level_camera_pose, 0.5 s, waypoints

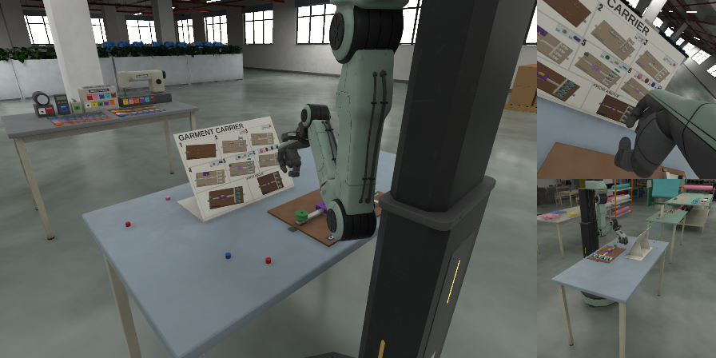R 71 432 1039, 0 100 -1, -42 1 91, 11, tips 22 35 129, 23 78 131, 8 52 89, -13 48 79. Base. Camera 1387, 0 40 92, 100 0 0
R518608510500600499458501591011t500500500i500500500m500500500r500500500 B500500500

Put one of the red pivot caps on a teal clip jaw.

R478608482501600498447502585011t500499500
